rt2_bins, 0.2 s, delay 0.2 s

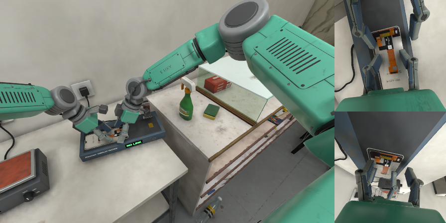R 570 -82 67, 8 50 -87, -99 15 0, 76. L 588 -43 62, -7 -45 -89, -99 16 0, 45. Base. Head -30 40. Camera 116 -44 527, 66 -38 -65, -50 -87 0

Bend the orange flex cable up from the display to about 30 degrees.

0 128 129 126 128 128 128 88 128 128 128 128 128 128 155 128 128 128 128 128
